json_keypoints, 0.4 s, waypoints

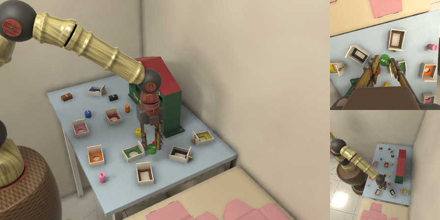R 462 -364 102, 1 -1 -100, -88 47 -1, 36. Base. Camera -149 -967 881, 61 54 -59, 67 -74 1
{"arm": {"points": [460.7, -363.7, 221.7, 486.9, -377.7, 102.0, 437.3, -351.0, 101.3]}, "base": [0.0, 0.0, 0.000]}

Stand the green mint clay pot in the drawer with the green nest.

{"arm": {"points": [433.7, -295.1, 221.7, 442.3, -320.6, 101.8, 425.7, -270.4, 101.5]}, "base": [0.6, 0.0, 0.000]}
